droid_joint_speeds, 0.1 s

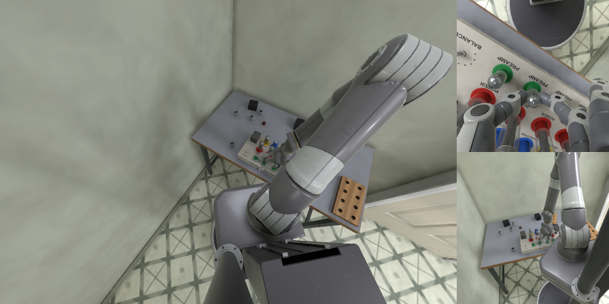R joints 54 38 17 138 -48 12 -78, 330 -195 888, 1 6 -100, 20 98 6, 14, tips 0 -20 175, 30 103 173, 0 17 178, -30 95 176. Torso joints 877. Camera 4 147 1728, 48 -8 -87, -16 -99 0

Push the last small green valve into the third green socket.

[0.04, -0.03, 0.05, 0.01, 0.01, 0.04, -0.03, 0.91, 0.000, -0.038, 0.011, 0.000, 0.000, 0.000, 0.000, 0.057, 0.016, 0.000, 0.000, 0.000, 0.001]
